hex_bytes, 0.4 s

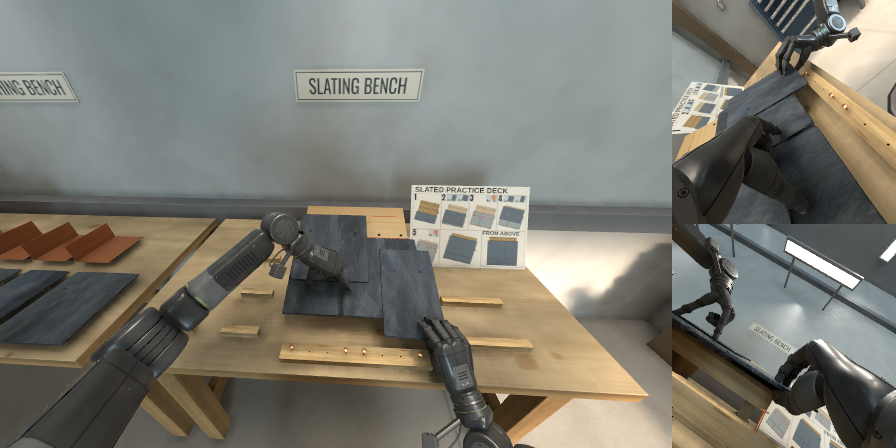R 211 504 329, -20 19 96, -12 -98 16, 9, tips 14 30 125, 21 53 124, 5 55 125, -13 53 122, -27 51 109. L -26 472 428, 0 99 14, -100 -1 7, 72, tips 15 12 123, 16 -106 124, 6 -44 75, -10 -40 66, -21 -39 60. Base. Head 3 28. Camera 1367, 0 53 85, 100 0 0

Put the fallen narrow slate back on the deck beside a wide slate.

8057D58158777F27F4CDA8097938008008A180D8008927FE7F78BE8017F38998068AB7FF6D68008008003F0800800800800800800800800800800800800800800800800800800800800
